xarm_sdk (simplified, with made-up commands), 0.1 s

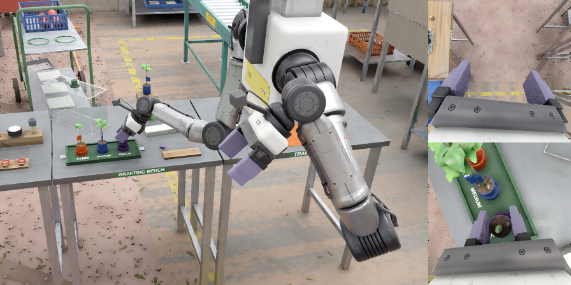R 459 -446 71, 63 -14 -77, -22 -98 0, 35. L 301 482 527, 70 -1 -71, -9 -99 -7, 94. Camera 547 1211 1020, -23 -83 -51, -97 24 5
right.set_servo_cartesian([459.1, -446.1, 70.7, 179.9, -40.0, -12.5])
right.set_gripper_position(317)
left.set_servo_cartesian([300.7, 481.7, 527.5, -174.2, -44.2, -9.3])
left.set_gripper_position(850)

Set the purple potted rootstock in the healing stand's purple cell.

right.set_servo_cartesian([459.1, -446.1, 66.8, 179.9, -40.0, -12.5])
right.set_gripper_position(290)
left.set_servo_cartesian([300.8, 481.7, 527.5, -174.2, -44.2, -9.4])
